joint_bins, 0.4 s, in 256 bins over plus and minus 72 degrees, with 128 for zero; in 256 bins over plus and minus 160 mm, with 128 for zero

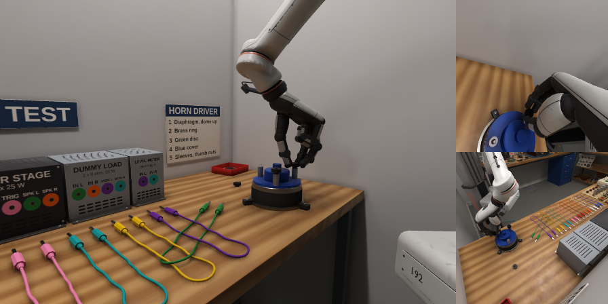R joints 50 17 108 -61 87 102, 261 -450 914, 0 -1 -100, -95 -32 0, 17, tips 20 47 176, 33 85 177, 9 85 177, -14 60 79, -31 59 72. Torso joints 465. Base. Camera 422 260 1038, 4 -99 -14, -100 -4 0

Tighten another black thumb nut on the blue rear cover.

140 151 94 140 179 156 4 128 128 128 128 128 128 128 128 128 128 128 128 128 128 128 128 128 128 128
